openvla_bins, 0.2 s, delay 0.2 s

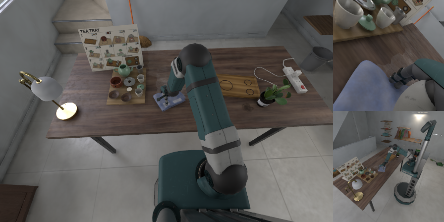R -12 -95 1007, 1 52 85, -31 -81 50, 96, tips 18 -9 123, 21 106 124, 3 105 125. Base. Head 0 60. Camera 848, 0 -50 -87

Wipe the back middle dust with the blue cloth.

131 137 123 128 127 127 255 128 128 128 128 128 128 129 128 129 128 128 128 128 128
